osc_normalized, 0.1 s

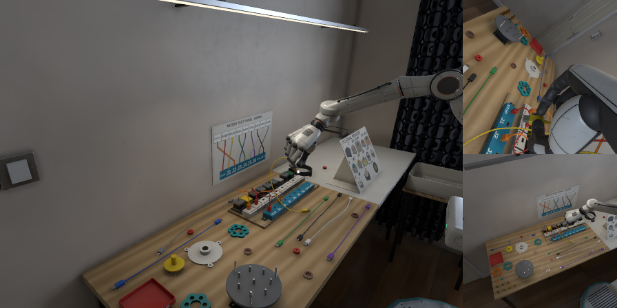R 756 177 231, 28 6 -96, 17 98 11, 1, tips 25 49 155, 27 80 157, 9 64 89, -14 61 79, -31 59 72. Base. Camera 302 1261 717, 56 -75 -35, -80 -60 1

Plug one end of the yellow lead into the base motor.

[0.037, 0.009, -0.029, -0.010, -0.087, 0.018, 1.00, 0.000, 0.000, 0.000, 0.000, 0.000, 0.000, 0.000, 0.000, 0.000, 0.000, 0.000, 0.000, 0.000, 0.000, 0.000, 0.000, 0.000, 0.000]
